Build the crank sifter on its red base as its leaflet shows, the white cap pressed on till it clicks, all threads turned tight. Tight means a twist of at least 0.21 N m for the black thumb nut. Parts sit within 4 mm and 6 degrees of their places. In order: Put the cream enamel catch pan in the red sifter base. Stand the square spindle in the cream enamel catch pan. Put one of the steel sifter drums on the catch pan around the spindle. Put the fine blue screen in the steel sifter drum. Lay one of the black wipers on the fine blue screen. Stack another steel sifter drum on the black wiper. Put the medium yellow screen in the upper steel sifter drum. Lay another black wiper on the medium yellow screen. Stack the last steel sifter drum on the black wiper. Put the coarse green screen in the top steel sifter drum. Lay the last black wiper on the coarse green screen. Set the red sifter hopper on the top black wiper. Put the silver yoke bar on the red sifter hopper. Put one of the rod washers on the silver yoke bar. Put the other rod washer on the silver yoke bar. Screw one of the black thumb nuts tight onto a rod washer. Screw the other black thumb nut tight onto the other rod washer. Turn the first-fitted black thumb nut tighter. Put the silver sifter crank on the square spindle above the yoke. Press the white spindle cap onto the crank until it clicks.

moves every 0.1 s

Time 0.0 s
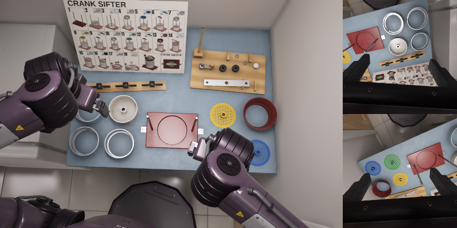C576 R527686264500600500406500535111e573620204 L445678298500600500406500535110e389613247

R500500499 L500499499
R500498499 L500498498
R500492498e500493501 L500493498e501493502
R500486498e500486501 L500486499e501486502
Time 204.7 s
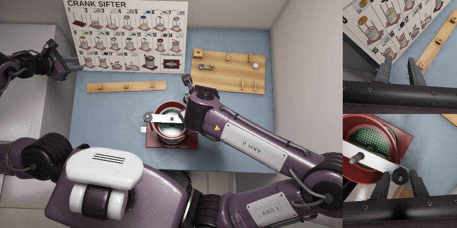C576 R520725300500600500581500558038e573633248 L416748359552578535557500418029e348707269

R500500499500443501500e501501502
R501500498500443500500
R501499499500442500500
R500499499500442500500e501502503
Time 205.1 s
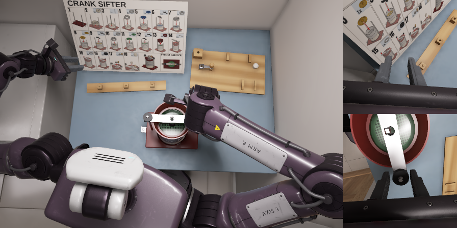C576 R520725300500600500506500600038e572632248 L416748359552578535557500418029e348707269

R501500498500443500500
R501500499500443500500
R501499499500442500500
R500499498500445500492e493493496
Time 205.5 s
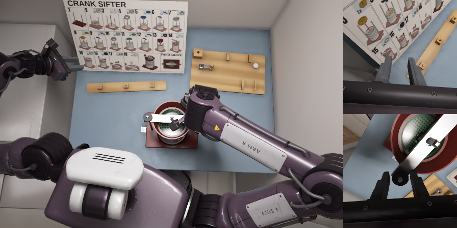C576 R520725300500600500434500575038e572632247 L416748359552578535557500418029e348707269

R500500498500458500500
R501500499500472500492
R501500499500486501500
hold
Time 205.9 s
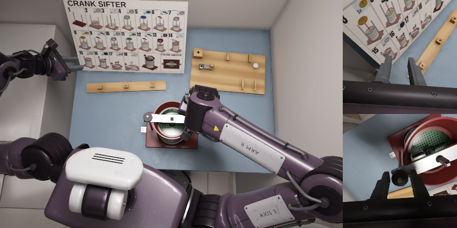C576 R520725300500600500407500538038e570630246 L416748359552578535557500418029e348707269

R501499498500500500500
hold
hold
R501500498500500500492
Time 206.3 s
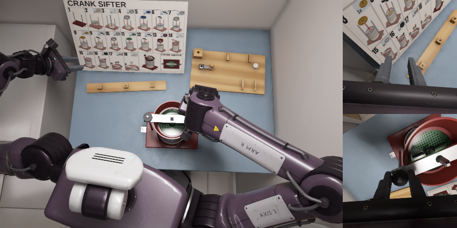C576 R520725300500600500407500538030e570630246 L416748359552578535557500418029e348707269

hold
R501500498500500500492
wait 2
R501500498500525500500
R501500498500549500500e503504505
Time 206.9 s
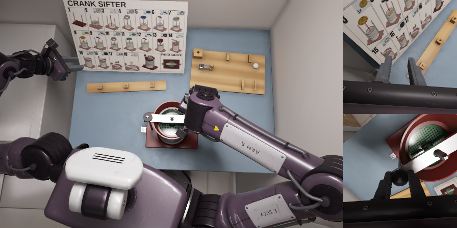C576 R520725300500600500420500561029e571631246 L416748359552578535557500418029e348707269

R501500498500557500500
R501500498500558500500
R501500498500558500500e504506506
R502500498500558500500
